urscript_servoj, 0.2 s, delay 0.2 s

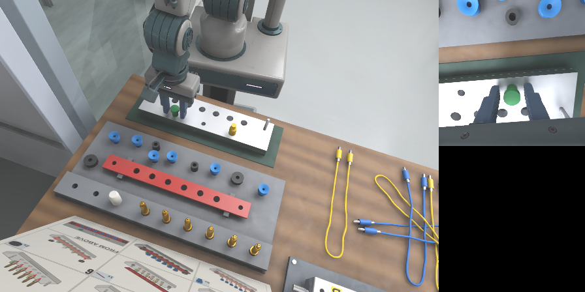R joints 7 11 -3 133 1 37 -3, 398 -59 42, -1 0 -100, -14 -99 0, 34. Torso joints 474. Camera 812 80 588, -53 -2 -85, -18 98 9
servoj([0.1258, 0.1842, -0.0527, 2.3243, 0.0167, 0.6406, -0.0519])
rq_move(177)
set_torso([0.474])

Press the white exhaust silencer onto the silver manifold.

servoj([0.1263, 0.1596, -0.0537, 2.2706, 0.0136, 0.7198, -0.0549])
